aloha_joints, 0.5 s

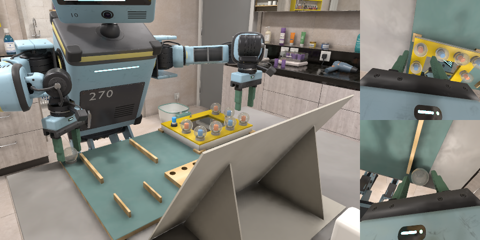R joints 117 62 -85 140 90 -93 43, 349 -238 44, 0 0 -100, 57 -82 1, 57. L joints 122 63 -79 108 94 -102 48, 482 347 117, 0 1 -100, 5 -100 -1, 57. Torso joints 357. Base. Camera 1111 -360 420, -77 52 -37, 56 83 0
[2.133, 1.105, -1.371, 1.881, 1.645, -1.786, 0.839, 0.52, 2.035, 1.077, -1.477, 2.444, 1.570, -1.621, 0.755, 0.52, 0.357, 0.000, 0.000, 0.000]

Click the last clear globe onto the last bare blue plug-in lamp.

[2.134, 1.106, -1.371, 1.881, 1.646, -1.786, 0.839, 0.52, 2.028, 1.078, -1.480, 2.446, 1.560, -1.617, 0.756, 0.28, 0.357, 0.000, 0.000, 0.000]
